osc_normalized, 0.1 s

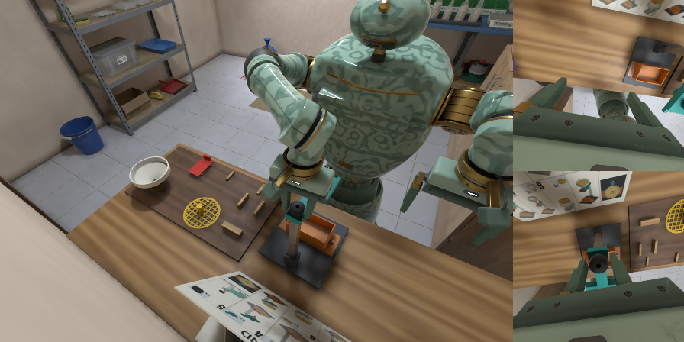R 586 23 272, 2 0 -100, 13 -99 0, 41. L 480 264 301, 0 0 -100, 0 -100 0, 110. Base. Camera 869 161 719, -52 -45 -72, -60 80 -7

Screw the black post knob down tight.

[-0.001, -0.003, 0.004, -0.013, 0.008, 0.315, 0.26, 0.000, 0.000, 0.000, 0.000, 0.000, 0.000, -1.00, 0.000, 0.000, 0.000]
